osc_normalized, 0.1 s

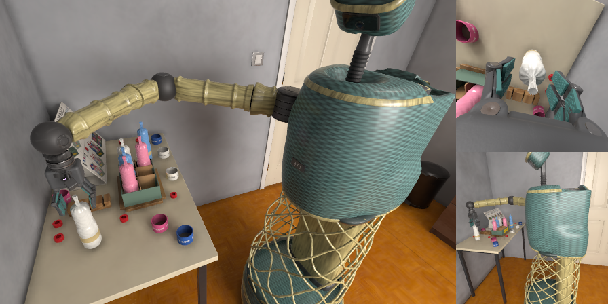R 863 -245 189, 0 0 -100, 100 -9 0, 72. Base. Camera 743 433 737, -44 -72 -54, -87 49 5

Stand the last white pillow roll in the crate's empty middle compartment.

[0.001, -0.001, -0.032, 0.000, 0.000, 0.000, -0.03, 0.000, 0.000, 0.000]
